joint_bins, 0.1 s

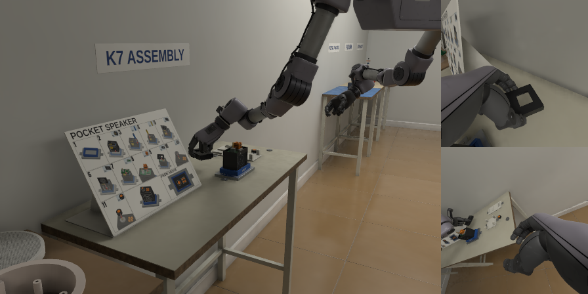R joints 25 0 67 53 -96 7, 475 -77 193, -66 63 -41, 75 48 -46, 43, tips 15 18 124, 23 76 126, 5 76 125, -11 40 66, -27 37 59. L joints -3 21 68 -23 -61 127, 383 568 70, 35 10 -93, 29 -96 1, 54, tips 14 -12 125, 24 -81 126, 5 -81 125, -11 -40 59, -27 -37 54. Torso joints 654. Base. Camera -999 869 491, 93 -26 -27, -27 -96 0

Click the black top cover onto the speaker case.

128 128 128 128 128 128 115 128 128 128 128 128 128 128 128 128 128 128 128 128 128 128 114 134 153 137 126 115 104 128 128 128 128 128 128 128 128 128 128 128 127 128 127 127 128 128 128 128
